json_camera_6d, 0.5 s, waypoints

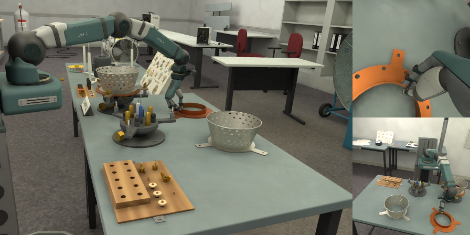R 15 -44 1495, 38 82 44, -82 51 -24, 0, tips 14 39 124, 23 49 124, 8 53 125. Base. Camera 459, 5 -94 -32
{"arm": {"position": [0.015, -0.044, 1.495], "rotation": [0.421, 0.266, -0.867, -0.824, 0.513, -0.243], "gripper": 0.000, "thumb": [0.014, 0.039, 0.124], "index": [0.023, 0.049, 0.124], "middle": [0.008, 0.053, 0.125]}, "base": [0.000, 0.000, 0.000]}

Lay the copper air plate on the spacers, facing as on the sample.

{"arm": {"position": [0.008, -0.097, 1.472], "rotation": [0.345, 0.264, -0.900, -0.841, 0.514, -0.172], "gripper": 0.000, "thumb": [0.024, 0.087, 0.090], "index": [0.017, 0.028, 0.113], "middle": [0.004, 0.029, 0.108]}, "base": [0.000, 0.000, 0.000]}
